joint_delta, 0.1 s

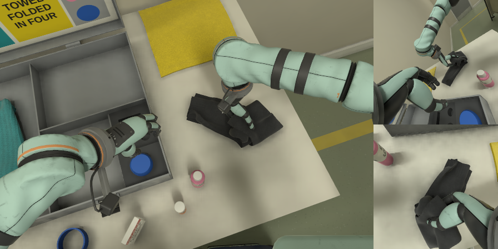R joints 126 22 -99 62 156 -111 52, 522 16 38, -55 -56 -62, 43 44 -79, 8, tips 13 29 105, 17 49 105, 3 50 105. L joints 99 115 -59 134 129 -55 19, 454 241 163, 11 -10 -99, -73 67 -15, 35, tips 12 -15 104, 18 -63 106, 3 -63 105. Torso joints 96. Base. Camera 283 148 666, 37 2 -93, -6 -100 -5

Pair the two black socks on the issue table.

R494512511523464535490504t499497499i500503500m500503500 L500500500500500500501500 B500500500
